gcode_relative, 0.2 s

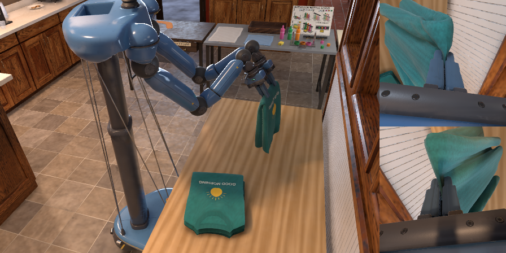R 639 -85 1235, 49 -30 -82, -70 43 -57, 8. L 707 25 1236, 49 -30 -82, 69 -43 58, 6. Base. Camera 199 -1408 2034, 3 81 -58, 100 -7 -4

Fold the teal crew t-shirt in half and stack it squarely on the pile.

T2 G91 G1 X0.0 Y0.0 Z0.0 A0.0 B0.0 C0.0 S7.5
M100 (base) -0.3 7.2 -6.5
